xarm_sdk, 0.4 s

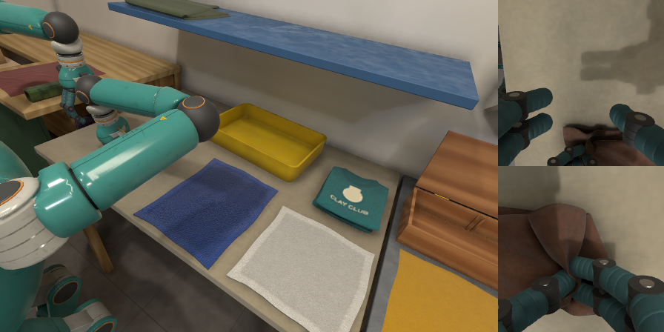R 410 9 833, 18 -1 -98, -98 0 -18, 0, tips 0 -13 144, 12 -1 145, -12 -1 145. L 405 149 935, 0 -1 -100, 100 1 0, 46, tips 0 32 145, 12 -31 146, -12 -31 147. Base. Camera 71 -613 1342, 68 38 -62, 55 -83 10
right.set_servo_cartesian([410.2, 8.7, 833.1, -169.7, -0.5, -90.1])
right.set_gripper_position(0)
right.move_thumb(0.0, -12.7, 143.7)
right.move_index(11.5, -1.1, 144.6)
right.move_middle(-11.5, -1.5, 145.2)
left.set_servo_cartesian([405.1, 149.3, 934.9, 180.0, 0.4, 90.5])
left.set_gripper_position(309)
left.move_thumb(0.0, 32.1, 145.4)
left.move_index(11.5, -30.8, 146.4)
left.move_middle(-11.5, -31.0, 146.6)
base.move(0.0, 0.0, 0.0)

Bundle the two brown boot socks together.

right.set_servo_cartesian([407.3, 9.0, 836.1, -169.7, -0.5, -90.1])
right.set_gripper_position(237)
right.move_thumb(0.0, -35.8, 145.7)
right.move_index(11.5, 32.0, 147.6)
right.move_middle(-11.5, 30.6, 147.2)
left.set_servo_cartesian([405.0, 149.4, 934.9, 180.0, 0.5, 90.5])
left.set_gripper_position(310)
left.move_thumb(0.0, 32.4, 145.4)
left.move_index(11.5, -31.2, 146.9)
left.move_middle(-11.5, -31.2, 146.2)
